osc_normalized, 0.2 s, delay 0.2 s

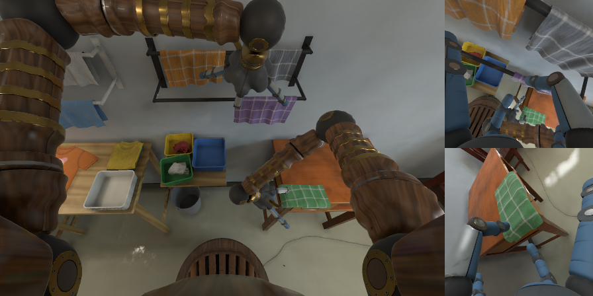R 422 -285 10, 21 -77 -60, -1 61 -79, 60, tips 0 -40 179, 146 0 158, 0 40 179, -146 0 157. L 612 -71 488, 50 0 -86, 82 -33 47, 44, tips 0 32 179, 144 0 159, 0 -32 179, -146 0 157. Base. Head 0 55. Camera 110 -1 860, 58 0 -82, 0 -100 0

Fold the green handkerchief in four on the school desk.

[0.011, -0.057, -0.067, 0.000, 0.000, 0.000, 0.39, 0.000, 0.000, 0.000, 0.000, 0.000, 0.000, 0.000, 0.000, 0.000, 0.000, 0.000, 0.000, 0.000, 0.000, 0.000, 0.000, 0.000, 0.000, 0.55, 0.000, 0.000, 0.000, 0.000, 0.000, 0.000, 0.000, 0.000, 0.000, 0.000, 0.000, 0.000, 0.000, 0.000, 0.000, 0.000, 0.000]
